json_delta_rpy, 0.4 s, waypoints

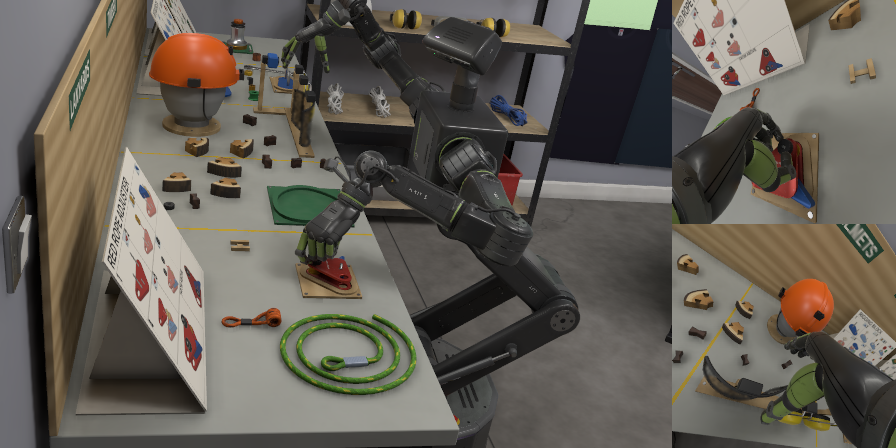R 394 -304 1081, 0 1 -100, 100 -9 0, 96, tips 15 -12 123, 21 106 124, 4 106 125, -13 107 122, -28 104 102. L 391 465 883, 0 -1 -100, -80 -60 1, 9, tips 18 -32 106, 17 -66 108, 7 -45 63, -10 -42 56, -22 -42 51. Base. Camera 570 1849 1659, -13 -89 -44, -99 9 12

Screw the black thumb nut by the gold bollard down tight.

{"right": {"position": {"x": 0.1, "y": 0.1, "z": 0.0}, "thumb": {"thumb_x": -0.1, "thumb_y": 0.0, "thumb_z": 0.0}}, "left": {"position": {"x": 0.6, "y": 1.6, "z": -0.6}, "rotation": {"roll": -0.2, "pitch": -0.3, "yaw": -21.1}, "grip": 0.00, "thumb": {"thumb_x": 2.4, "thumb_y": -21.3, "thumb_z": -11.6}, "index": {"index_x": 4.1, "index_y": 19.8, "index_z": -11.9}, "middle": {"middle_x": 0.0, "middle_y": 0.0, "middle_z": -0.1}, "ring": {"ring_x": -0.1, "ring_y": 0.2, "ring_z": 0.3}, "little": {"little_x": 0.5, "little_y": 0.4, "little_z": 0.2}}, "base": {"forward": 0.0, "left": -0.1, "turn_left": 0.0}}
